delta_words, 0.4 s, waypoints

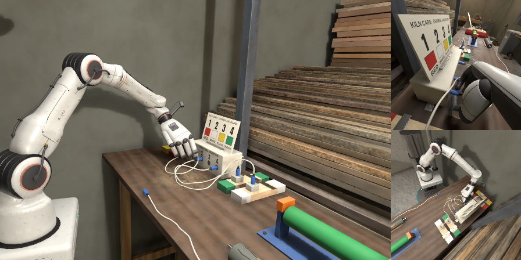R 1 410 1168, 37 91 19, 46 0 -89, 8, tips 24 45 155, 25 88 157, 8 62 105, -14 57 91, -31 55 84. Base. Camera 443, 1 24 97, 100 -5 0

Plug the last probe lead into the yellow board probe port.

R left 15 up 21 near 7 open 5t500497500i500503500m500500500r500500502l500500500 B500500500
